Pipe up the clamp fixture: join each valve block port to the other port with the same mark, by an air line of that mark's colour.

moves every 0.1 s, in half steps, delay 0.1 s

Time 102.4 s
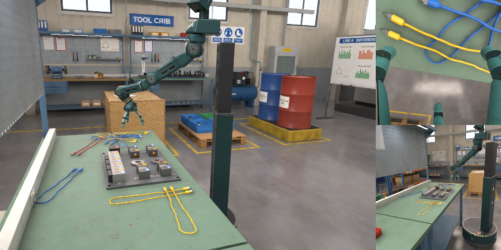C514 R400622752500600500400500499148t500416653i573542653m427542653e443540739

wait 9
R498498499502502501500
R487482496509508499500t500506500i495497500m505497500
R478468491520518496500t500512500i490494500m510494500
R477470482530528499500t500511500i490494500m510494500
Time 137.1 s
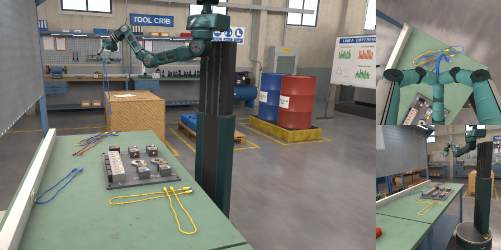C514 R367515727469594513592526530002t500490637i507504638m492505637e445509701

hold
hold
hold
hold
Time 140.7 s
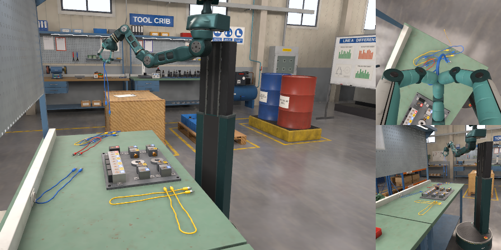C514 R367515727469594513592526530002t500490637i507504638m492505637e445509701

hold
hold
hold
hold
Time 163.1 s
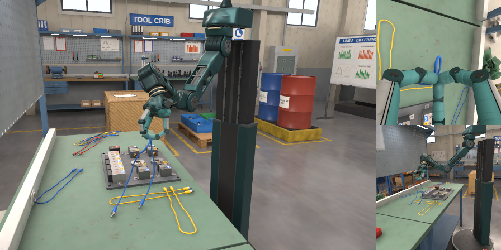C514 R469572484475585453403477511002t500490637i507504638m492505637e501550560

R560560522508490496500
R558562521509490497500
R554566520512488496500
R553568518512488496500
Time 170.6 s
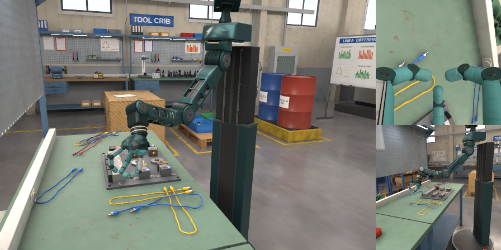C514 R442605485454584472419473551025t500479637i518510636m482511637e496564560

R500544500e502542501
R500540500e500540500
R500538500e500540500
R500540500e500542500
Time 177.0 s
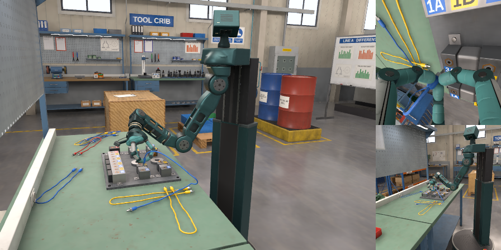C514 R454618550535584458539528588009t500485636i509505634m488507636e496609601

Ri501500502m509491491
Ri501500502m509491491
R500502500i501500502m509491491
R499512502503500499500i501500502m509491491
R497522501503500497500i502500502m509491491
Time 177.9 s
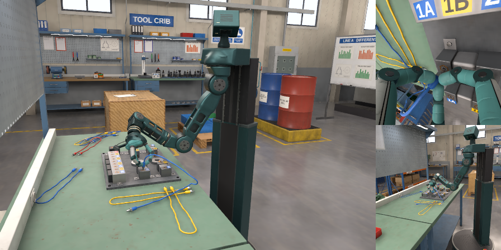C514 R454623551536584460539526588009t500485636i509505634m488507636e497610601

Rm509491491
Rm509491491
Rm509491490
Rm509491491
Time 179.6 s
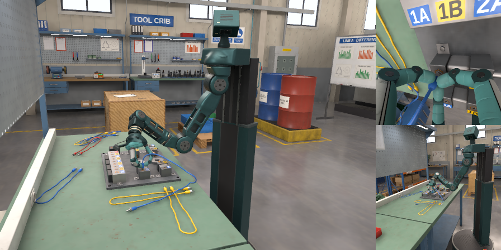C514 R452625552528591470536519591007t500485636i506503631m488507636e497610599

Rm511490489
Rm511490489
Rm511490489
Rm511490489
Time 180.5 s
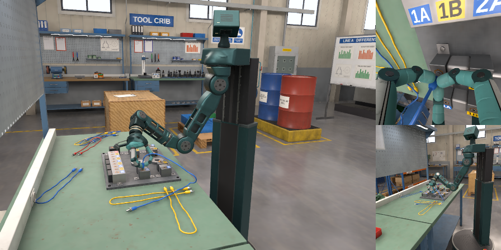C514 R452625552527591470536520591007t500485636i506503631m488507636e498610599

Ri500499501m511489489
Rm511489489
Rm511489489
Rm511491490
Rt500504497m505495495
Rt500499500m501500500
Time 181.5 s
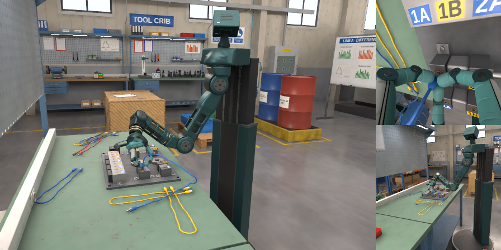C514 R452625552527591470536520591010t500483636i507504632m486508636e498610599

R501500498509500505500
R503498499520500515500
R503496497526500523500
R506498496528500524500
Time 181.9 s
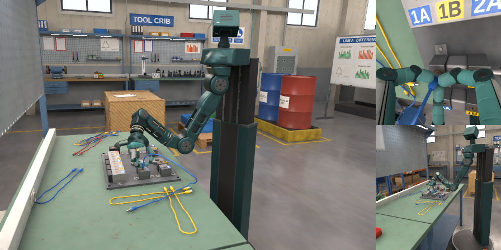C514 R452624552520596479535514593012t500483636i508504632m486508636e498610597

R506498496528500524500m501500500
R504498495528500524500i501501500
R503498497520500517500
R503498499508500507500
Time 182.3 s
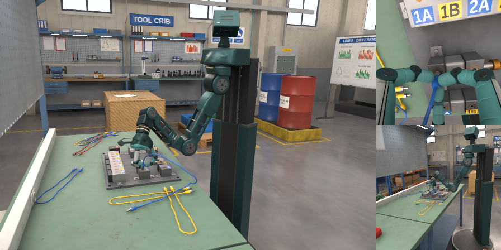C514 R453624551502600498533501594012t500483636i509505633m486508636e501610592

R500500500
hold
Ri503502503
Rt500505501i499500504m504498501
hold
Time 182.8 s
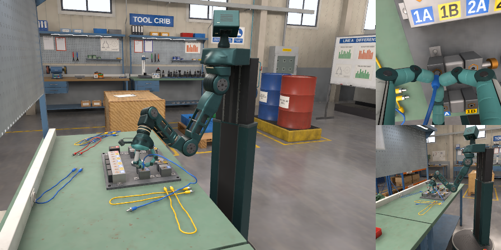C514 R453624551500600500533500594013t500483636i509505633m486508636e502610591

Rt500500501i497498501m504498500
Rt500498499i498499500m500500499
Rt500509494i490494492m511493491
Rt500517488i482490483m520489482
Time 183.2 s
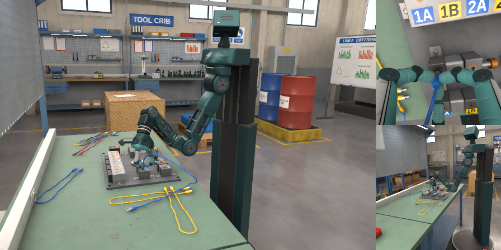C514 R453624551500600500533500594010t500484637i509505637m488507638e502610591

Rt500519487i481489480m522487480
Rt500515490i484490484m518489484
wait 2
R500504500
R500508500
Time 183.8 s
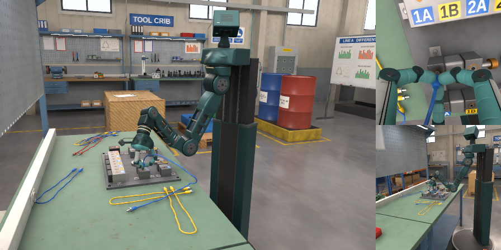C514 R453624551500600500533500594007t500486636i508505636m489506636e502610591

R502514501503500499500t500516489i483490483m519488483
R500520500503500497500t500517487i481488480m521487480
R500524500t500519485i479487477m523486477
R502528501501500496500t500520485i478487477m524486477
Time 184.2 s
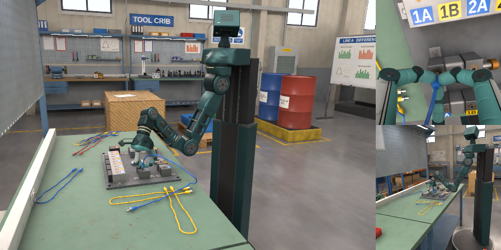C514 R452625552500600501533499594008t500486636i508505635m489506636e502610591

R504526499501500496500
R504532499t500520485m524486476
R504534499504500495500
hold
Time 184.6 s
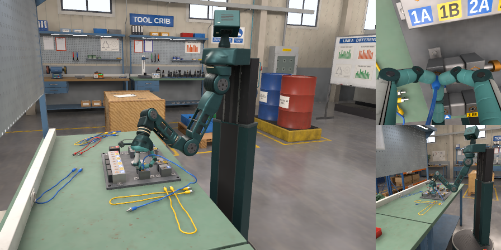C514 R452626552501600499534500594008t500486635i508505635m489507636e503611591

R504524499503500497500
R503510499502500501500
R503506499
R503506499
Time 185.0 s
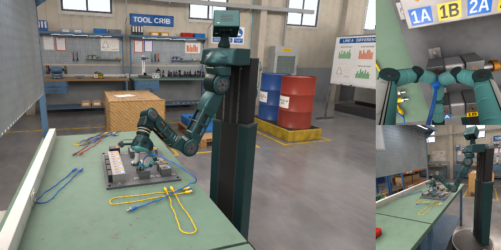C514 R452626552501600500534500594008t500486636i508505635m489507636e503611591

hold
hold
R501500498500500500500
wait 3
R500500500
hold
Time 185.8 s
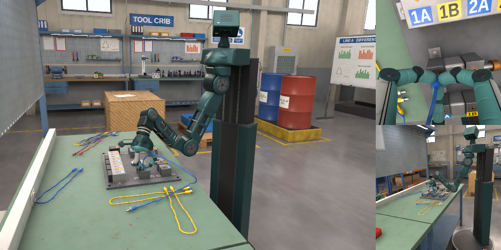C514 R452626552501600500534500594007t500486636i508505636m489506636e503611591

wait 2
Rt500518486i479488479m523487478
Rt500509494i489494491m512493491
Rt500499500i499500500m501500500
Ri501500500m499500500
Rt500498500i502501500m498501500
Rt500498500i502501500m498501500
Rt500496500i504502500m497502500
Rt500493500i508504500m494503500
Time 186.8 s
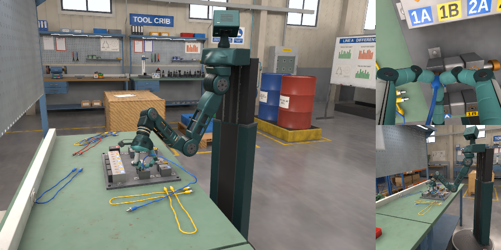C514 R452626552501600500534500594012t500483636i510506636m487508637e503611591

Rt500496500m496502500
Rt500499500
hold
hold
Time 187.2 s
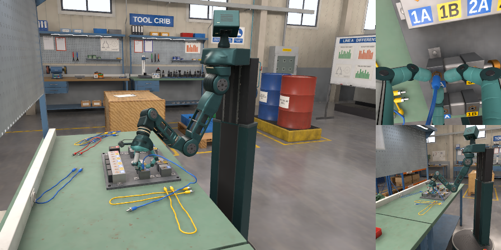C514 R452626552501600500534500594024t500479636i517510636m483510637e503611591

R500498500
R500486500e500488500
R500470500e500470500
R500458500e498458499
R500452500e496456499
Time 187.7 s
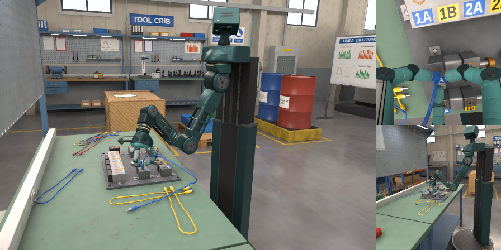C514 R452621552501600500534500594024t500479636i517510636m483510637e502608591

R500450500e496456499
R500458500e500458500
R500474500e507464504
hold
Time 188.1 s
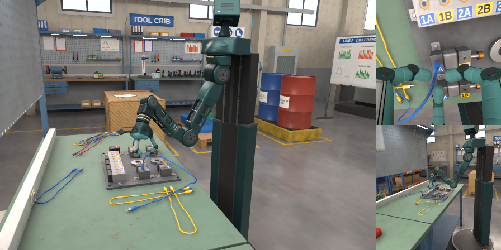C514 R452611551501600500534500594024t500479636i517510636m483510637e502598591

hold
hold
hold
hold
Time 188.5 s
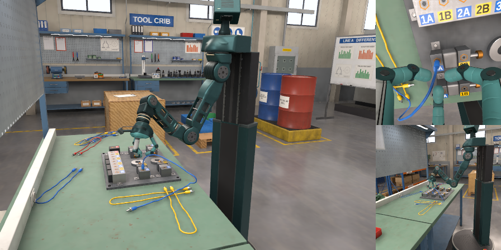C514 R452611552501600500534500594024t500479636i517510636m483510637e503596591

R503470492499496502500
R502444482501492504500
R504438451501480509500
R505446422502466513500
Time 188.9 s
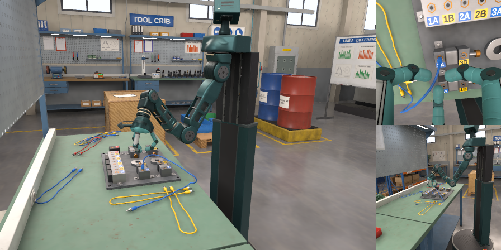C514 R453603549498600500529501596024t500479636i517510636m483510637e500594589

R505464409501456515500
R506482411503452518500
R507494416502452520500
R505498420500452519500
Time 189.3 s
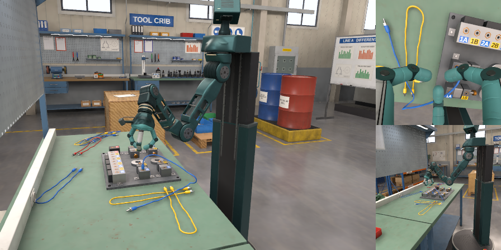C514 R454596529485599499496500600024t500479636i517510636m483510637e496588577

R505500422500452519500
R504502423500452519500
R505506422500452519500
R505514422503452518500
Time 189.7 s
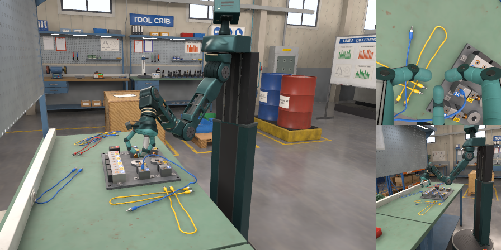C514 R455597512473596492460496592024t500479636i517510636m483510637e498584569

R505526426502452520500
R505538434500452519500
R503556453500452519500
R501574473502452520500
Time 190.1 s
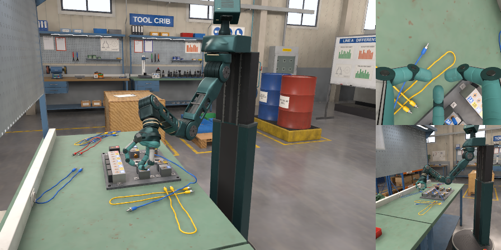C514 R456603496464591482431487572024t500479636i517510636m483510637e500582563

R501594490503454518500
R500602500501458515500
R499588502501472511500
R499564502500486506500
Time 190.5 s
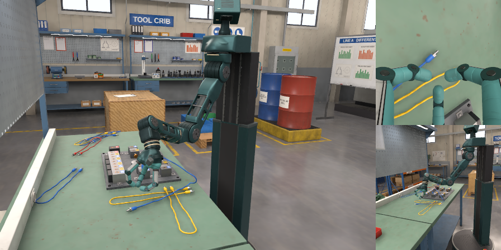C514 R456624493460587471414476546024t500479636i517510636m483510637e503586567

R500534500499494502500
hold
hold
hold
hold
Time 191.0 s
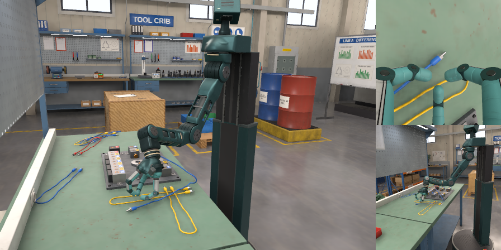C514 R456630493460587469413475542024t500479636i517510636m483510637e504588569

R492510487
R484522472500498500500
R482526467
R483524469500498500500
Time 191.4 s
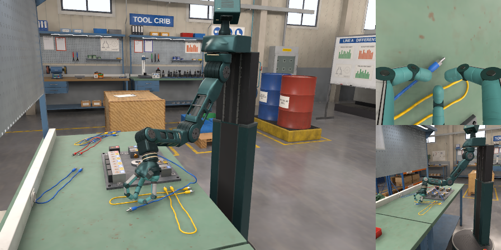C514 R454633489461587469413475542024t500479636i517510636m483510637e503586566

R489522482
R496520492
R500514500500500500500
R502508501
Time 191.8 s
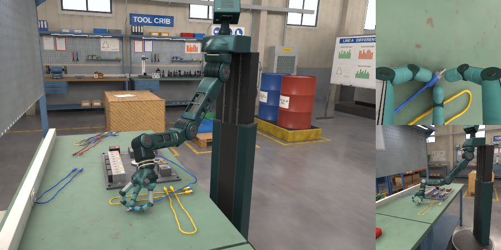C514 R452638486461587469412475541024t500479636i517510636m483510637e500581563

hold
R500502500
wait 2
Rt500504500i498499500m502499500
Rt500506500i496498500m504497500
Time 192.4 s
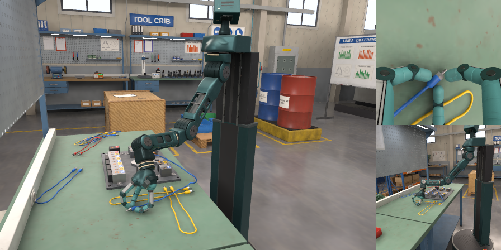C514 R452639486461587469412475541024t500479636i517510636m483510637e500581563

hold
Rt500504500i496498500m505497500
Rt500504500i496498500m505497500
Rt500499500i499500500m501500499
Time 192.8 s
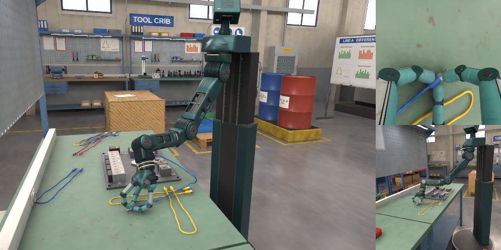C514 R452639486461587469412475541014t500485637i514508636m486508637e500581563

Rt500503497i497498497m505497496
Rt500506494i493496494m509495492
Rt500509493i490494492m512493490
Ri493496495m511493491
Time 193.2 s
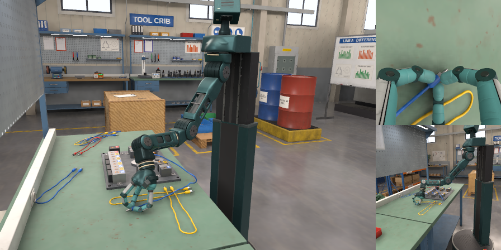C514 R452639486461587469412475541010t500485636i510506634m487507637e500581563

Rt500509494m512493491
R500494500i499500502
R500488500t500509494i501500503m512493491
R500478500
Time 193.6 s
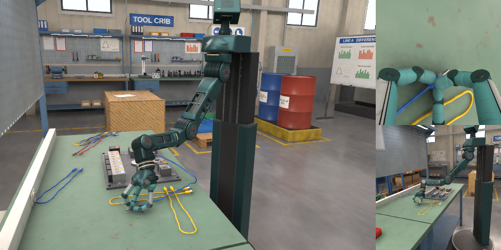C514 R452638486461587469412475541004t500486636i503502628m488507636e500581563

R499470502
R499452504501502498500
R496438513500508494500
R483430539499518485500i502501504m512492490
